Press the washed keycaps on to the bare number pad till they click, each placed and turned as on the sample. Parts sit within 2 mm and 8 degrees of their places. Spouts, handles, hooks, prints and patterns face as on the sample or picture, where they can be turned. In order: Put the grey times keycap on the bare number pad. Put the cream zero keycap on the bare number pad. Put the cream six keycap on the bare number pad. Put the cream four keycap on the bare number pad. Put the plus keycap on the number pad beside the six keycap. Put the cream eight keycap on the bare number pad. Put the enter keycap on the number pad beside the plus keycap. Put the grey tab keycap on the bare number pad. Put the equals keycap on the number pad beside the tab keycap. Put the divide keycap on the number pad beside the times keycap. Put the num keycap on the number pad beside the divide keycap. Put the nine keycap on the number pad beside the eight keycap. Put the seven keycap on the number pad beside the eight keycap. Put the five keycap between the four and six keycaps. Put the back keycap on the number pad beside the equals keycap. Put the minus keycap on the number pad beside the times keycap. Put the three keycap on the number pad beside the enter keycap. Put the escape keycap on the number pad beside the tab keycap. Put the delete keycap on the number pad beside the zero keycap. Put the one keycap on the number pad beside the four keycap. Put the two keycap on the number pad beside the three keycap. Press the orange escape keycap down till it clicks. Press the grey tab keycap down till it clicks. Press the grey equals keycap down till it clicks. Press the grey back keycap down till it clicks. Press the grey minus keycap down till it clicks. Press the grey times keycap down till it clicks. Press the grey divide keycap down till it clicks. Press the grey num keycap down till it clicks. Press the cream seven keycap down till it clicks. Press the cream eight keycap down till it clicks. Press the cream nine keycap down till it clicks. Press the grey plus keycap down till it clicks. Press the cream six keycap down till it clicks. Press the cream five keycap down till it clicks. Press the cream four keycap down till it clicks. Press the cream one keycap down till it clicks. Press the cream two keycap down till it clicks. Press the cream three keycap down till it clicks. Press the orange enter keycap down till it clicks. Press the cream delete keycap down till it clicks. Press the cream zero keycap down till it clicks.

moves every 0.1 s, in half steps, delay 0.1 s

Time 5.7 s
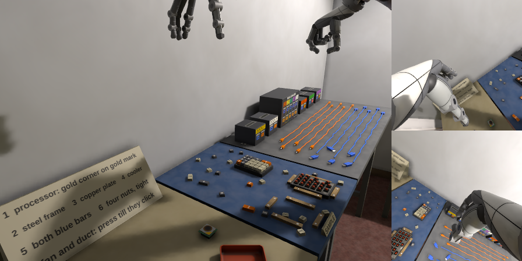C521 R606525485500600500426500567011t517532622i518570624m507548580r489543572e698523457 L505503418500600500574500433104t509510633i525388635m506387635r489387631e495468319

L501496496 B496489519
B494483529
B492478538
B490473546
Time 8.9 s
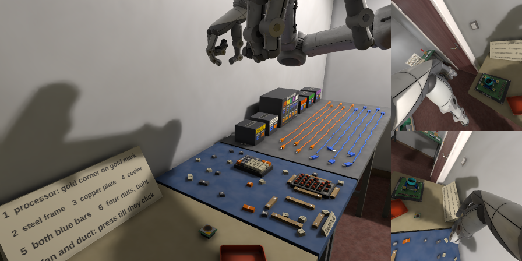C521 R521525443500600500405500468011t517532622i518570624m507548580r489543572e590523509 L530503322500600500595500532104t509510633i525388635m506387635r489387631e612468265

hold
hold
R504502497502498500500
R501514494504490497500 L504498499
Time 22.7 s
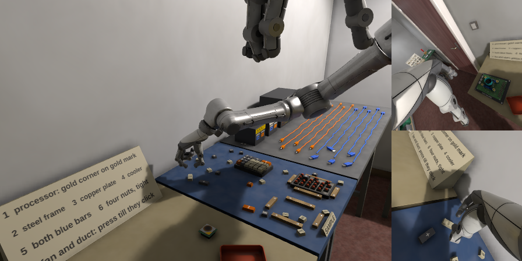C521 R492621474500600500400500504010t517532622i518570624m507547580r489544571e605567489 L530503322500600500595500532104t509510633i525388635m506387635r489387631e612468265

R495546495
R497538496
R502526500
R504514499
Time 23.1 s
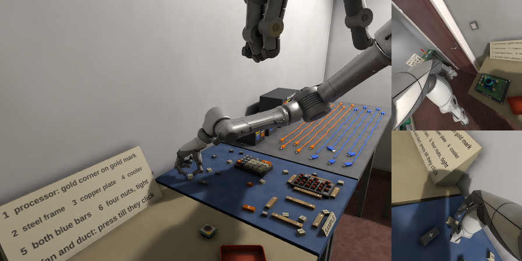C521 R491630474500600500400500504010t517532622i518570624m507547580r489544571e603569485 L530503322500600500595500532104t509510633i525388635m506387635r489387631e612468265

R504504499
hold
hold
Rt500502500i500497500
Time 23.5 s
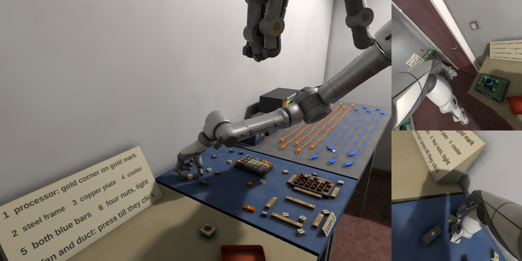C521 R491632474500600500400500504010t517532622i518570624m507547580r489544571e603570484 L531503322500600500595500532104t509510633i525388635m506387635r489387631e612468265

Rt501505500i501494500
Rt501505500
Rt501505500i501494500
Rt500501499i500498499
Rt500503499i500496498m500500498r500500499
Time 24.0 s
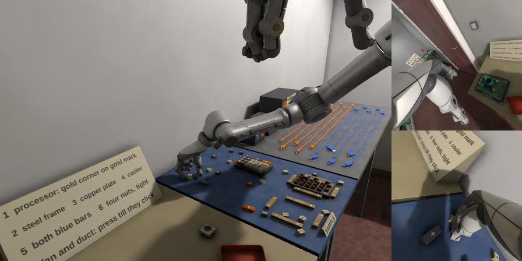C521 R491632474500600500400500504004t517536623i519566625m507547580r489544571e603570484 L530503322500600500595500532104t509510633i525388635m506387635r489387631e612468265

R502498500m500500496r500500497
R502488500t501504499
R504476499500498500500m500500497r500500497
R513462495500490500500m500500497r500500497
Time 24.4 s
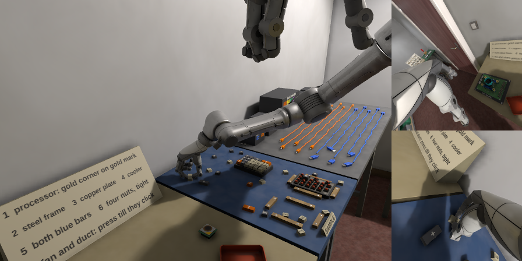C521 R491631474500600500400500504004t517536622i518565624m507547576r489544568e603570485 L530503322500600500595500532104t509510633i525388635m506387635r489387631e612468265

R525452491500482500500m500500497r500501497
R550456485500472500500
R573462479500464500500
R594474472500458500500
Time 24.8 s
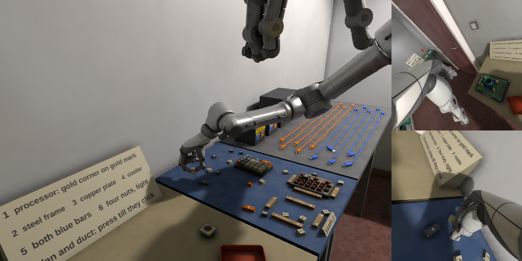C521 R496624472500600500400500492004t517536622i518565624m507547573r489544565e608567492 L530503322500600500595500532104t509510633i525388635m506387635r489387631e612468265

R604482468498458498500
R610492467498458498500
R612496467498458498500
R612500467498458498500
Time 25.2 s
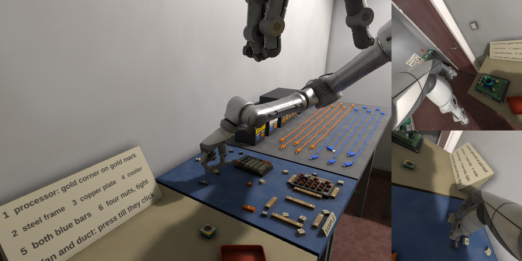C521 R516620466499600501407500464004t517536622i518565624m507547573r489545565e622562505 L531503322500600500595500532104t509510633i525388635m506387635r489387631e612468265

R609498465498458498500
R611498465500458498500
R612500467500458498500
R612500467498458498500
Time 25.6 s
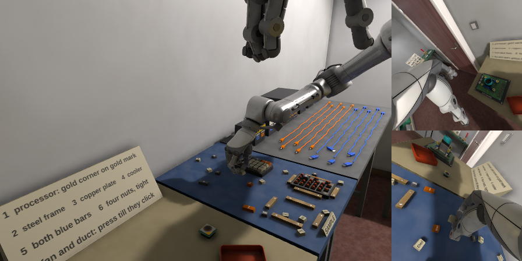C521 R538620460499600501421500438004t517536622i518565624m507547573r489545565e634554515 L530503322500600500595500532104t509510633i525388635m506387635r489387631e612468265

R610498467498458498500
R612500467500458498500
R612500467500458498500
R612498467498458498500
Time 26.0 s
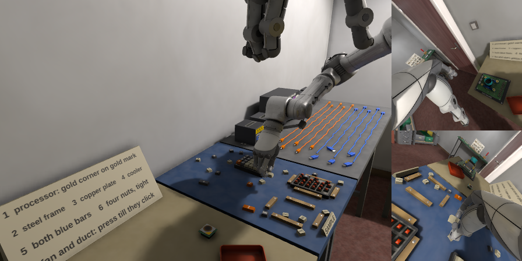C521 R560620453499600501443500418004t517536622i518565624m507547573r489545565e642544523 L531503322500600500595500532104t509510633i525388635m506387635r489387631e612468265

R609498465498458498500
R609502465500458498500
R610506467500458498500
R600508471500458498500
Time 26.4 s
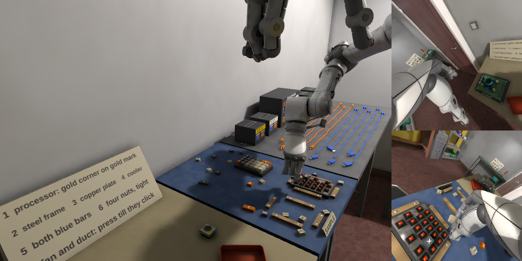C521 R582620446499600500469500405004t517536622i518565624m507547573r489545565e645535527 L531503322500600500595500532104t509510633i525388635m506387635r489387631e612468265

R586508474500458498500
R565508478500458498500
R544508487500456498500
R523504491500444498500e419480494
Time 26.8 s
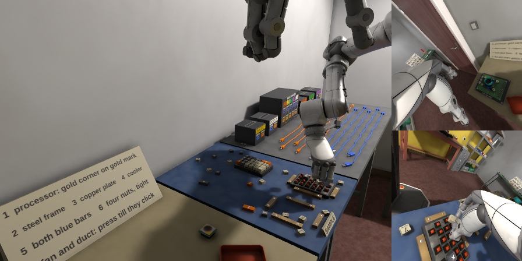C521 R600622441499600500499500400004t517536622i518565624m507547573r489545565e642530529 L531503322500600500595500532104t509510633i525388635m506387635r489387631e612468265

R507500496500430498500e403484485
R500498500500418498500e401496478
R500496500500416498500
R502496498500430498500
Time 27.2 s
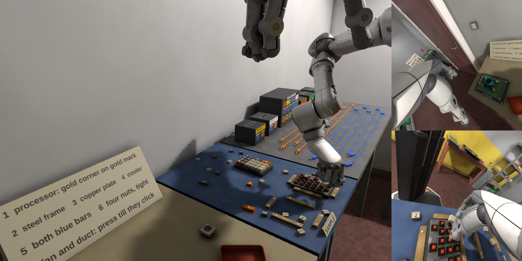C521 R602623440499600500544500410004t517536622i518565624m507547573r489545565e626527526 L530503322500600500595500532104t509510633i525388635m506387635r489387631e612468265

R502496498500448498500
R502498500500472498500
R502500500502490500500
hold
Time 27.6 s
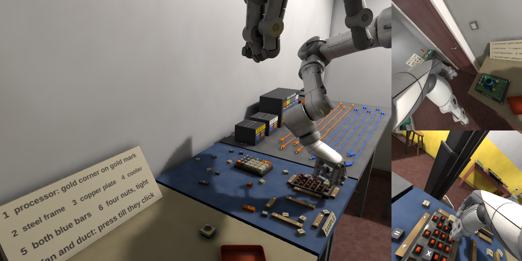C521 R602622440500600499574499433004t517536622i518565624m507547573r489545565e616530522 L530503322500600500595500532104t509510633i525388635m506387635r489387631e612468265

hold
hold
hold
R502504498
R501510496500502500500
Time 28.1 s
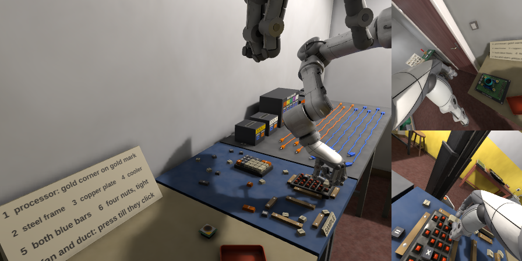C521 R602623440500600500575500434004t517536622i518565624m507547573r489545565e616530522 L530503322500600500595500532104t509510633i525388635m506387635r489387631e612468265

R504514497
R504512499t500503499
R502508500t500501500i500499500
R502504500t500499500i500501500
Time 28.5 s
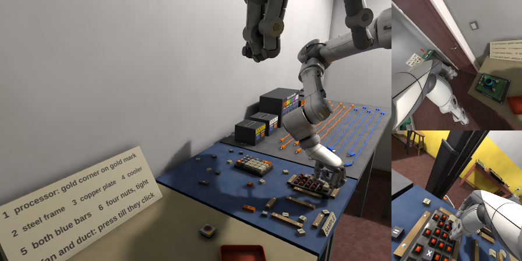C521 R602625440500600500574500433004t517536622i518565624m507547573r489545565e616533521 L530503322500600500595500532104t509510633i525388635m506387635r489387631e612468265

hold
Rt500499500i500501500
R502498498t500499500i500501500
Rt500497500i500503500
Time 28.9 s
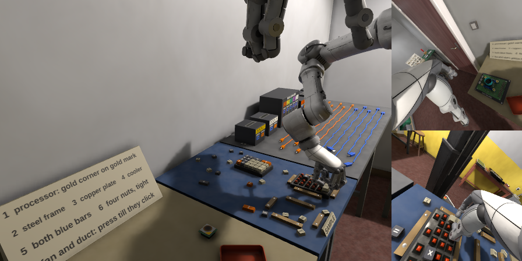C521 R602626440500600500574500433006t517535622i518566624m507547573r489545565e617533521 L530503322500600500595500532104t509510633i525388635m506387635r489387631e612468265

hold
Rm500500504r500499503
R502496500m500500505r500499505
R504486499m500500505r500499505
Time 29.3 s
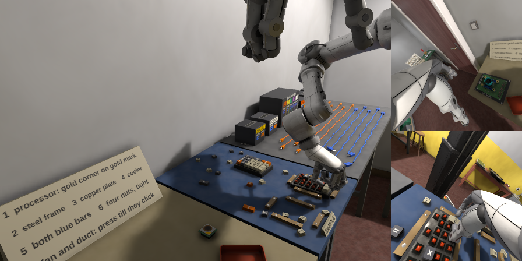C521 R602626440500600500574500433010t517532622i518569624m507547574r489544566e616533521 L530503322500600500595500532104t509510633i525388635m506387635r489387631e612468265

R502478498t500499500i500501500m500500503r500500503
R496476493498506500500t499498500i499502500m500500502
R487480484498512500500r500500501
R471484467500520500500m500500501
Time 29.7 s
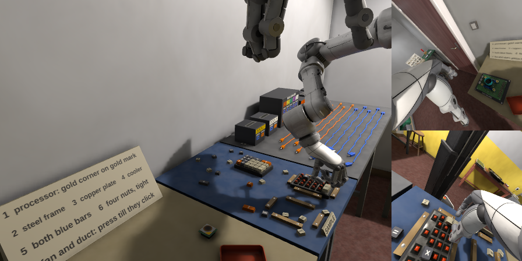C521 R602623440500600500573500432011t516531622i518570624m507547579r489543570e616531522 L530503322500600500595500532104t509510633i525388635m506387635r489387631e612468265

R455488450500526500500
R442490438500528500500
R437492431500528500500
R432496428500528502500
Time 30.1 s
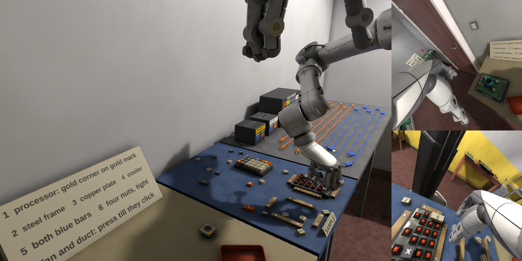C521 R593620431500600500561500421013t516530623i518571624m507547580r489543571e613535519 L530503322500600500595500532104t509510633i525388635m506387635r489387631e612468265

R432498428500528502500
R439500435498528502500
R449500443498526502500
R463500459498522502500
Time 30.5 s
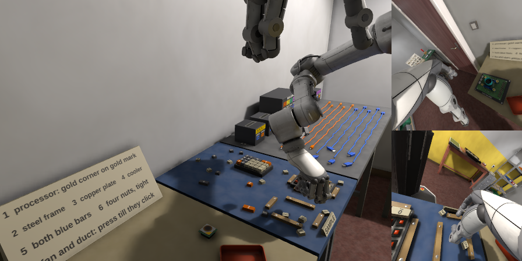C521 R579620416501600500544500410013t516530623i518571624m507547580r489543571e607546510 L530503322500600500595500532104t509510633i525388635m506387635r489387631e612468265

R476500472498518502500
R489500486
R499500496500504500500
R502498500
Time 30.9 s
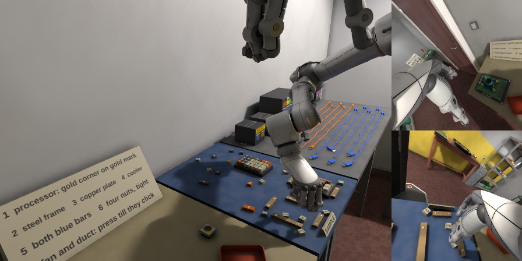C521 R573620410500600499532499405013t516530623i518571624m507547580r489543571e605550506 L530503322500600500595500532104t509510633i525388635m506387635r489387631e612468265

hold
hold
hold
R502522500500500502500
R502542500
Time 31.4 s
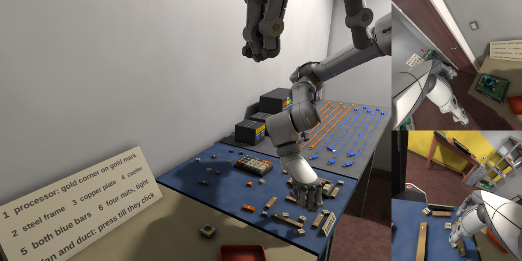C521 R573620410500600499532499405013t516530623i518571624m507547580r489543571e605550506 L530503322500600500595500532104t509510633i525388635m506387635r489387631e612468265

R502548498
R502540498
R502530500
R502516500
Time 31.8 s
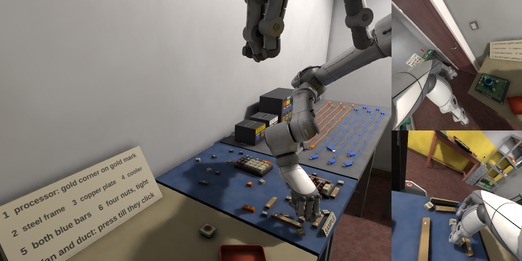C521 R572629410500600500532500405013t516530623i518571624m507547580r489543571e607555504 L530503322500600500595500532104t509510633i525388635m506387635r489387631e612468265

R502506500
hold
hold
Rt501504500i501496500
Rt501506500i501494500
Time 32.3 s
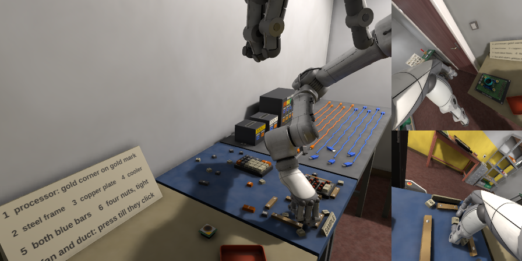C521 R572632410500600500532500405013t516530623i518571624m507547580r489543571e607556503 L531503322500600500595500532104t509510633i525388635m506387635r489387631e612468265

hold
Rt501506500i500494500
Rt500501499i500498499
Rt500503498i500496498m500500498r500500498
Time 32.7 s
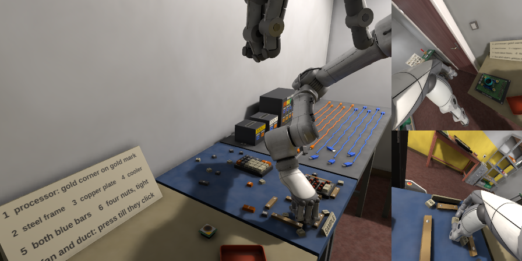C521 R572632410500600500532500405005t517536623i518566624m507547580r489543571e607556503 L530503322500600500595500532104t509510633i525388635m506387635r489387631e612468265

R502494500i501496498m500500497r500500497
R504484497t500504499m500500496r500500497
R504470501502506500500m500500497r500500497
R508458509502514500500m500500497r500501497
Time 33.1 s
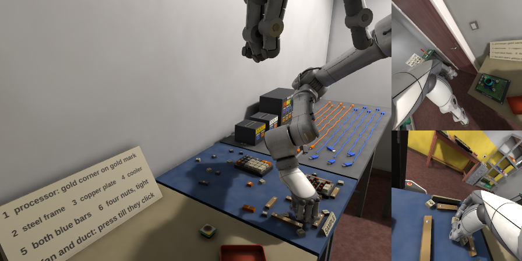C521 R572631410500600500532500405004t517536622i519565624m507547577r489543568e607555503 L530503322500600500595500532104t509510633i525388635m506387635r489387631e612468265

R517456521500524500500m500500497
R528462537500532500500
R537470551500538500500e580480551
R543480560500542502500e596480551
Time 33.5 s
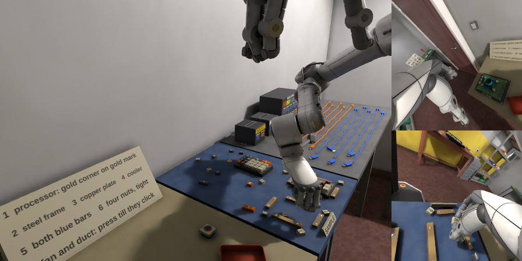C521 R575623414500600500517500401004t517536622i519565624m507547573r489544566e613551510 L530503322500600500595500532104t509510633i525388635m506387635r489387631e612468265

R546490566500542502500e602478548
R546496566500540500500e605476542
R544500566500540500500
R545502568500542500500
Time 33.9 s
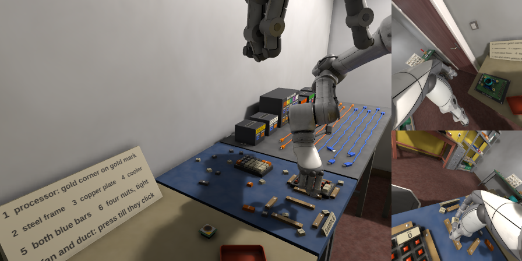C521 R584620428500600500487500401004t517536622i519565624m507547573r489544565e634546521 L531503322500600500595500532104t509510633i525388635m506387635r489387631e612468265

R547504568500542502500
R547506568500542502500
R546508564502540502500
R540508557502540500500
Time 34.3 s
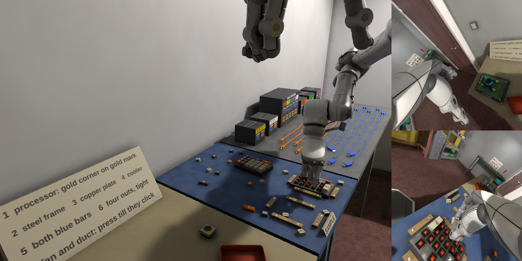C521 R592620442500600499459499409004t517536622i519565624m507547573r489544565e659541524 L530503322500600500595500532104t509510633i525388635m506387635r489387631e612468265

R532508546502538500500
R523510532502530502500
R514508520502520502500
hold
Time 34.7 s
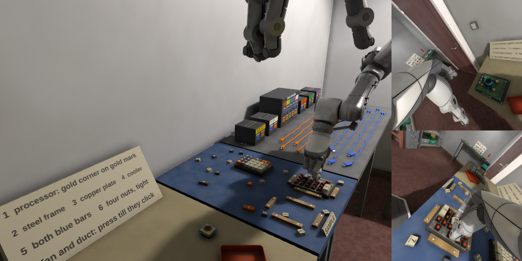C521 R599622451500600500437500422004t517536622i519565624m507547573r489544565e680542520 L531503322500600500595500532104t509510633i525388635m506387635r489387631e612468265

hold
hold
hold
hold
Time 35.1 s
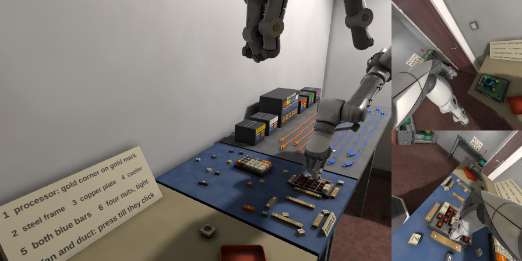C521 R599623453500600500434500425004t517536622i519565624m507547573r489544565e683543519 L530503322500600500595500532104t509510633i525388635m506387635r489387631e612468265

hold
hold
R502498498
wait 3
R504502499500512500500
